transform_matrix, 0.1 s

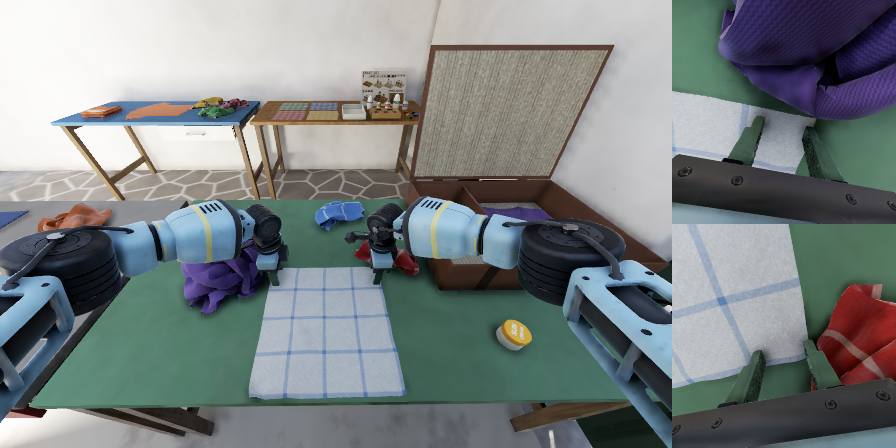R 582 -120 814, 0 1 -100, 100 0 0, 47. L 578 177 813, -1 0 -100, 100 2 -1, 47. Base. Head 0 41. Camera 169 0 1376, 75 0 -66, 0 -100 0
right matrix: -0.004 1.000 -0.004 0.582 1.000 0.004 0.007 -0.120 0.007 -0.004 -1.000 0.814; gripper: 0.047
left matrix: -0.015 1.000 -0.007 0.578 1.000 0.015 -0.003 0.177 -0.003 -0.007 -1.000 0.813; gripper: 0.047
base: 0.000 0.000 0.000
head: -0.001 0.722

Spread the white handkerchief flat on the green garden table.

right matrix: -0.004 1.000 -0.004 0.585 1.000 0.004 0.007 -0.119 0.007 -0.004 -1.000 0.824; gripper: 0.044
left matrix: -0.017 1.000 -0.009 0.581 1.000 0.017 -0.003 0.178 -0.003 -0.009 -1.000 0.822; gripper: 0.045
head: -0.001 0.724
